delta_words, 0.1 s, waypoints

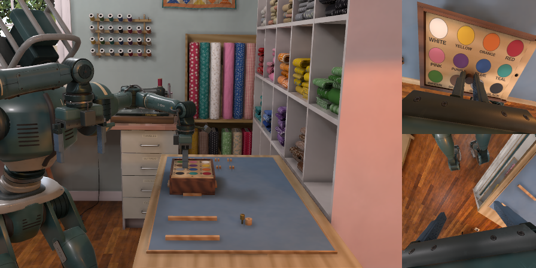R -299 293 1064, 0 100 0, 65 0 76, 110. L -53 471 1573, 0 100 -1, 2 -1 -100, 18. Base. Camera 560, 0 22 98, 100 -1 0

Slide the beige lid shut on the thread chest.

R up 1 L ccw 1 open 16 B500500500
